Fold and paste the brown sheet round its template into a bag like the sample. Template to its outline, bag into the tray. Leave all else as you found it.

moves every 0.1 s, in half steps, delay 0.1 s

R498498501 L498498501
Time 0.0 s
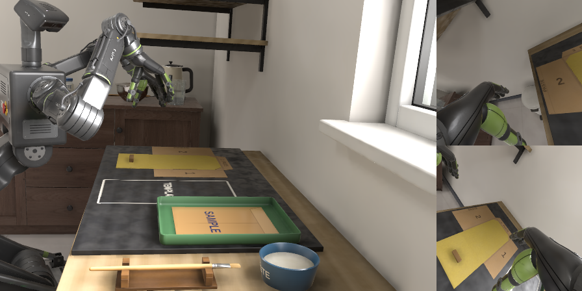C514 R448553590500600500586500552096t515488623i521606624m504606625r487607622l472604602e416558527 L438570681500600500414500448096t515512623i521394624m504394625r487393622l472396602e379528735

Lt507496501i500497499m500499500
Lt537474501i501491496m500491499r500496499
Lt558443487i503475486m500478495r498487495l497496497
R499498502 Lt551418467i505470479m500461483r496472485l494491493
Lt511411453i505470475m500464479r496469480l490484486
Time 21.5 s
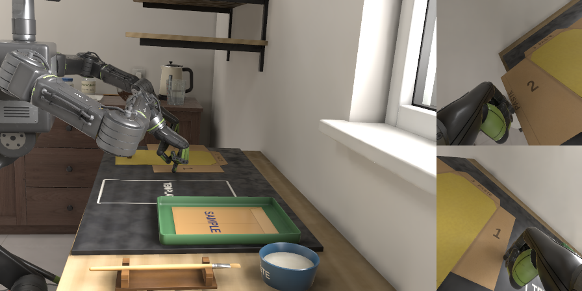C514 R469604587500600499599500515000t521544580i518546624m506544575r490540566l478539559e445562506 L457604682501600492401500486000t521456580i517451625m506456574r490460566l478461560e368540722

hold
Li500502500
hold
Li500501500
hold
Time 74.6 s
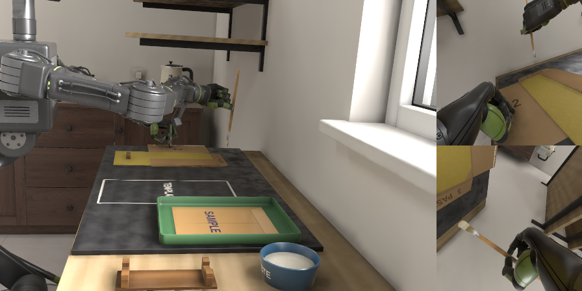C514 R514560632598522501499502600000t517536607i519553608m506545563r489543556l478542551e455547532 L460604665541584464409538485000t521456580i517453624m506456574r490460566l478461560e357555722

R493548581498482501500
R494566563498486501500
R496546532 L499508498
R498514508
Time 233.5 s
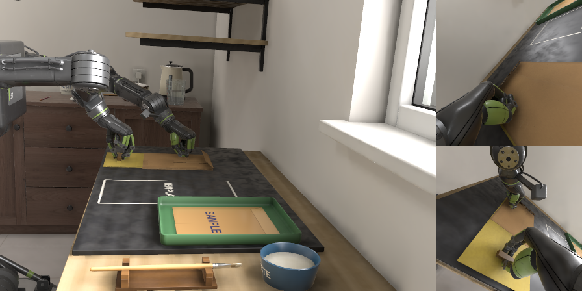C514 R423603614501600500599499513008t516534624i525557626m507558625r490543556l478542551e420532539 L476608634515599492408517536000t535433601i520458563m505460564r490462559l478463555e391550696

hold
hold
R506502500499502502500 L498546499
R506502500499506502500 L498538499t498506505
R506500502500506500500 L498532499
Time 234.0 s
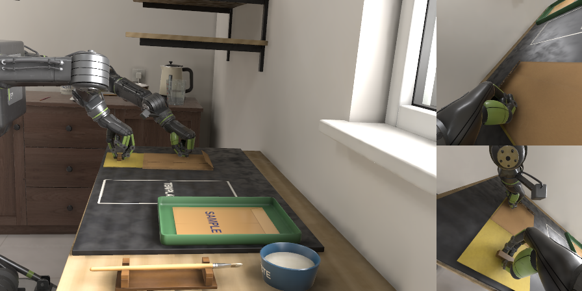C514 R423603614500600500599500512009t516534624i525557626m507558625r490543556l478542551e420532539 L476608634515599492408517536000t534433600i520458563m505460564r490462559l478463555e391550696

R504500501500506500500 L498526499e506500491
R504500499500506500500 L498520499
L498514499
R502500499500502500500 L498514501
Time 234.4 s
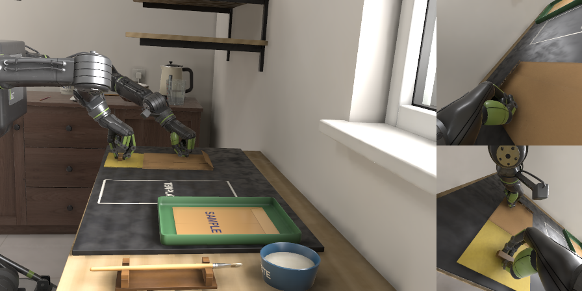C514 R424603614500600500600500508009t515534624i525557626m507558625r490543556l478542551e420532541 L476608633514599493408515536000t534435601i520458563m505460564r490462559l478463555e391549696

R500498500 Lt499504504
hold
Lt500503503
Rt504518494i497491497m499492497
Rt501506498i499497499m499497499
Rt500499500i500501500m500501500
Rt500497500i501503500m500503500 Lt499503503
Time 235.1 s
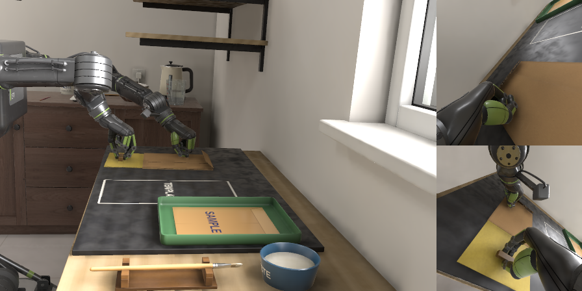C514 R424603614500600500600500507009t515534624i525557626m507558625r490543556l478542551e420532541 L476608634514599494408515536000t534435601i520458563m505460564r490462559l478463555e391548696

Rt500495500i500505500m501505500 Lt499502503
Rt500490500i501513500m500510500r500498503l500498504
Rt500493500i499510500m499508500r500499503l500499503
Rt500497500i499506500m499505500r500498506l501498506 Lt499502502
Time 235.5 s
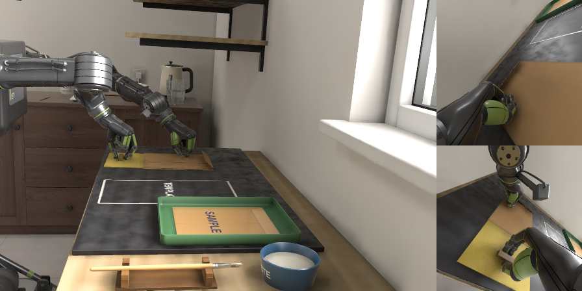C514 R424603614500600500600500507021t515528624i525563626m508564625r490543557l478541551e420532541 L476608634514599494408515536000t534434602i520458563m505460564r490462559l478463555e391548696

Rr500499503l501499503
Ri499499499r500500502l500500502
Rr500500502l500500502
hold
Rr500500502
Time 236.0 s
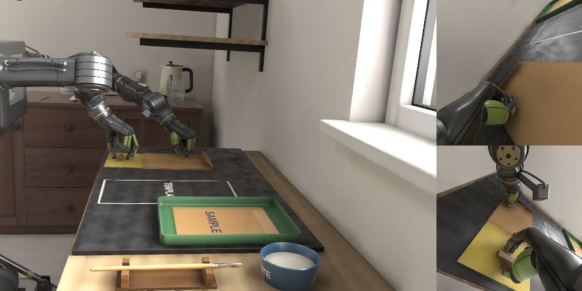C514 R424603614500600500600500507029t515525624i524569625m507569625r490541562l478540556e420532541 L476608634514599494408515536000t534434602i520458563m505460564r490462559l478463555e391548696

R499496498r500500502l501500502
R499494498
R500490500 Lt500503502
R500486500r500499501
R500472500
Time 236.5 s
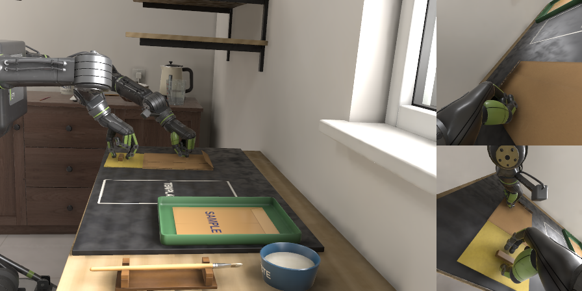C514 R424602614500600500600500507029t515525624i524569625m507569625r490541565l479539559e420532541 L476608634514599494408515536000t534434601i520458563m505460564r490462559l478463555e391548696

R505456497r500499501
R527452484500494500500e494468467
R551458472502488501500e490470444
R570468462502482501500e486480428
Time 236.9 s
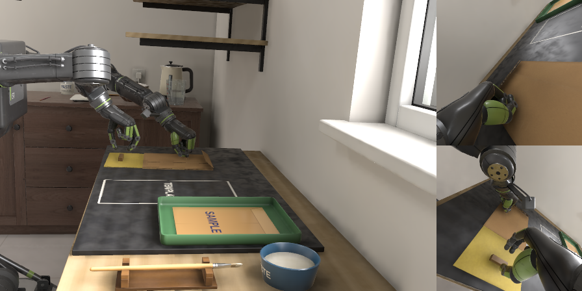C514 R426594613500600500600500509029t515525624i524569625m507569625r490540566l479539559e420527538 L476608634514599494408515536000t535434601i520458563m505460564r490462559l478463555e391548696

R575476460500480500500e485490432 Lt499502503
R549486471
R517494490500496500500
Lt499502502
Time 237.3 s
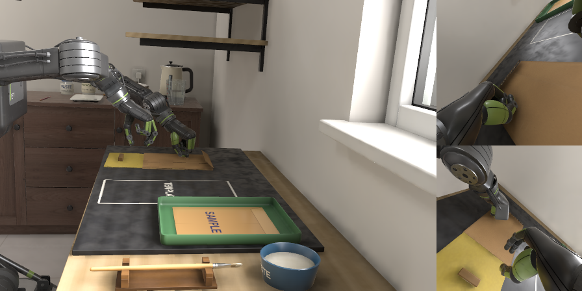C514 R440589606500600500598500520029t515525624i524569625m507569625r490540566l479539559e417524525 L476608634514599494408515536000t534435602i520458563m505460564r490462559l478463555e391548696

hold
hold
hold
Rt504502500i500504501
Rt527513498i501519501m500512503r500500505l500500501
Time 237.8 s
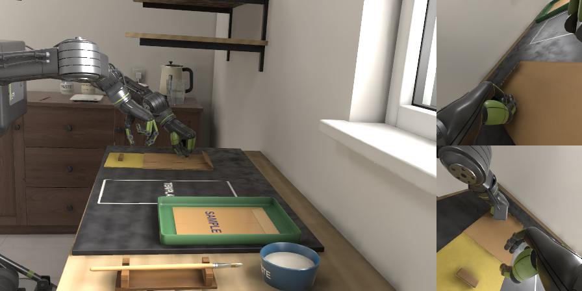C514 R440589606500600500598500521029t515525624i524569625m507569625r490540566l479539559e417524525 L476608634514599494408515536000t534434601i520458563m505460564r490462559l478463555e391548696

Rt547534486i502546493m500543502r498509535l499500516
Rt547552469i503565476m499562492r494551554l493521540
Rt522560457i501551475m498568475r492596531l483562538
Rt495550461i501529479r492595497l481578512
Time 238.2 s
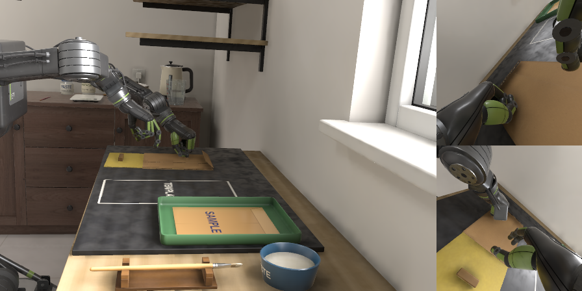C514 R440589606500600500598500521042t561554613i526613620m507608628r488549602l478540578e417524525 L476608634514599494408515536000t534434601i520458563m505460564r490462559l478463555e391548696

Rr499558477l487559490
Rt495510491i500497502m499503496l496524487
Rt499496505i498455520m499476516r502495504l500504497
Rt498483516i495412503m500420517r503446522l503477512
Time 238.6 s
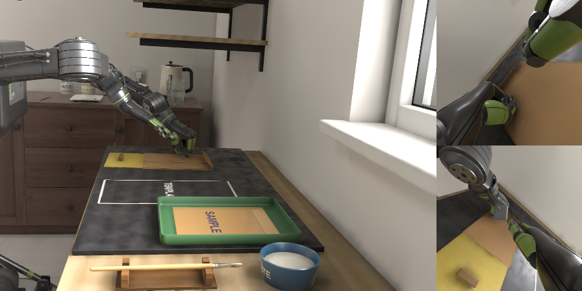C514 R440589606500600500598500521029t559602575i527641600m505651605r482643600l460617591e417524525 L476608634514599494408515536000t534434601i520458563m505460564r490462559l478463555e391548696

Rt487473523i494411461m501394478r506403498l512436506
Rt474471520i496446445m501419442r507408456l517423474
Rt479481512r508448441l513447452
Rr503488462l508481461
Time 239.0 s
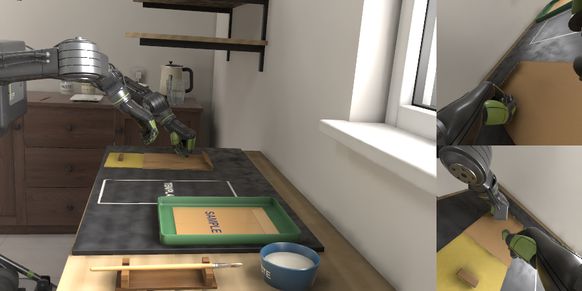C514 R440589606500600500598500521000t548578598i521542577m505543592r488549601l470555597e417524525 L476608634514599494408515536000t534434601i520458563m505460564r490462559l478463555e391548696

Rt498496500i500501497m500500493r499500485
Rt499496500l501501495
R522504493501492496500r499501496l500501496
R563512481504478491500
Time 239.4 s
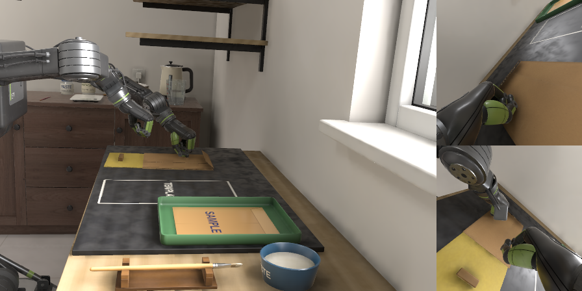C514 R440589606500600500598500521000t535568602i521542564m505540565r490537561l478536558e417524525 L476608634514599494408515536000t534434601i520458563m505460564r490462559l478463555e391548696

R592518472505468489500 Lt499503503
R601518471505464487500e485520453
R598518474505462487500e488516466
R596516482506462485500e494518482
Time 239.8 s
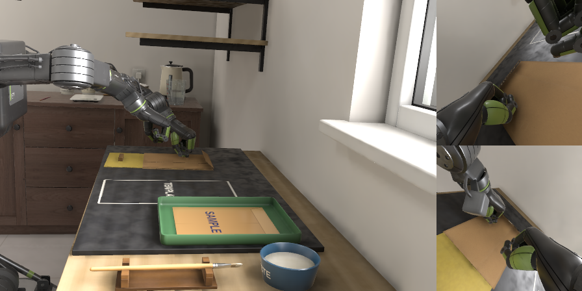C514 R457593602507600504591492540000t535565602i521542564m505540564r490538559l478537555e415529516 L476608633514599494408515536000t534434601i520458563m505460564r490462559l478463555e391548696

R597516494505472489500e504516507
R599516509502486494500e517514544
R603512525501496496500e526518573
R602514537e524524589
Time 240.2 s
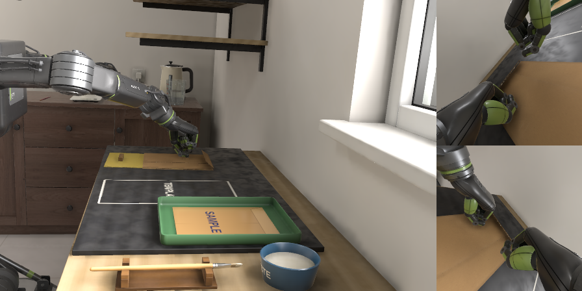C514 R479596601512599509581485557000t535565602i521542564m505540564r490538559l478537555e416532518 L476608633514599494408515536000t534434602i520458563m505460564r490462559l478463555e391548696

R578508533
R535504517
hold
hold
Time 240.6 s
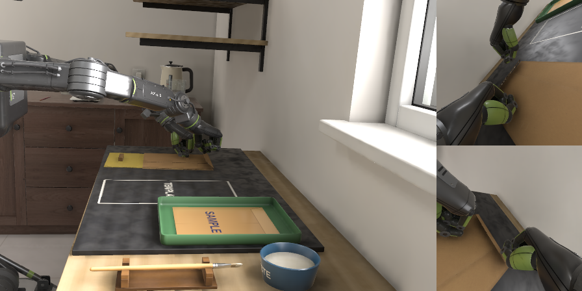C514 R494599607512599509581485557000t535565602i521542564m505540564r490538559l478537555e419536532 L476608634514599494408515536000t534434602i520458563m505460564r490462559l478463555e391548696

R498502501
R497508503
R497512503 Lt500503502
R497510503
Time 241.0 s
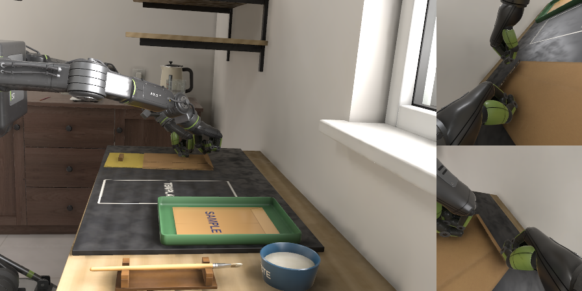C514 R494600607513599509581484557000t535565602i521542564m505540564r490538559l478537555e420536533 L476608633514599494408515536000t534434602i520458563m505460564r490462559l478463555e391548696

R498506501
hold
hold
R498498499
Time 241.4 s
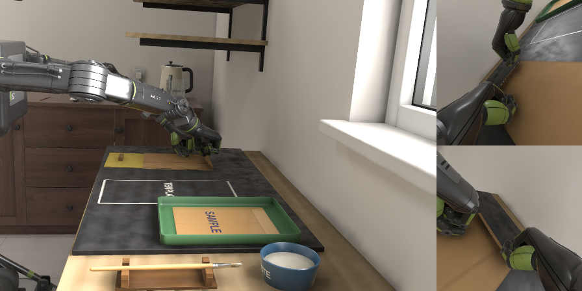C514 R494601608513599509581484557000t535565602i521542564m505540564r490538559l478537555e420537533 L476608634514599494408515536000t534434601i520458563m505460564r490462559l478463555e391548696

hold
R498508501
R497516503 Lt499503503
R495518503
R494516500
R492514498
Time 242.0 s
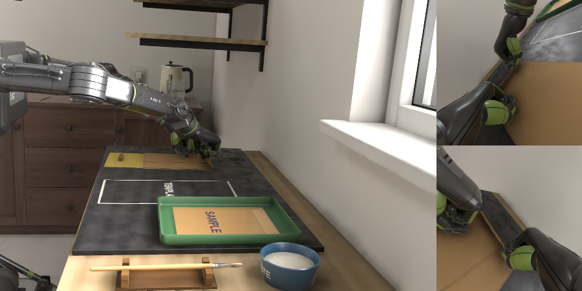C514 R493604608513599509581484557000t535565602i521542564m505540564r490538559l478537555e420539534 L476608634514599494408515536000t534434601i520458563m505460564r490462559l478463555e391548696

R495514497
R495518497
R495520497
R497520497
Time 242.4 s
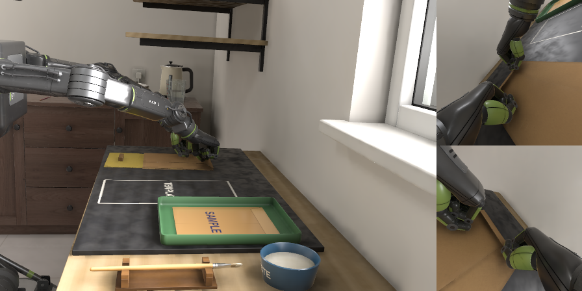C514 R492606608513599510581483557000t535567600i521542564m505540564r490538559l478537555e420540533 L476608634514599494408515536000t534434601i520458563m505460564r490462559l478463555e391548696

R497518497
Rt499497504
Rt499496505
Lt500503503
Rt499495506i500499500
Rt499495507 L498510501
Rt499494507 L496492499
